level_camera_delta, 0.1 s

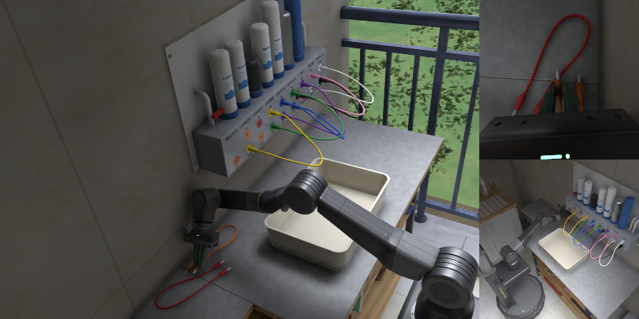R -291 1158 1047, -22 85 -47, -90 1 44, 12. Base. Camera 1992, -8 58 81, 99 13 0

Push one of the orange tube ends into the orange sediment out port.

R501464468477506504488 B500500500
